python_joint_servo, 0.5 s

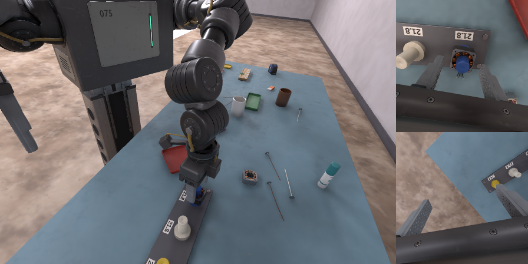R joints -32 140 39 100 -76 39 135, 487 -404 336, 0 0 -100, 0 100 0, 110. L joints 101 -20 -123 61 -61 26 -168, 539 -89 69, 0 0 -100, -28 96 0, 61. Torso joints 721. Base. Camera 745 -339 496, -53 60 -61, 71 70 7
right.servo_j([-0.562, 2.445, 0.675, 1.746, -1.326, 0.675, 2.363])
right.gripper.move(0.110)
left.servo_j([1.758, -0.355, -2.147, 1.070, -1.071, 0.453, -2.941])
left.gripper.move(0.061)
torso.move(0.721)
base.move(0.000, 0.000, 0.000)

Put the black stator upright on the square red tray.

right.servo_j([-0.563, 2.445, 0.674, 1.745, -1.326, 0.675, 2.362])
left.servo_j([1.699, -0.371, -2.185, 1.038, -1.042, 0.420, -2.938])
left.gripper.move(0.021)
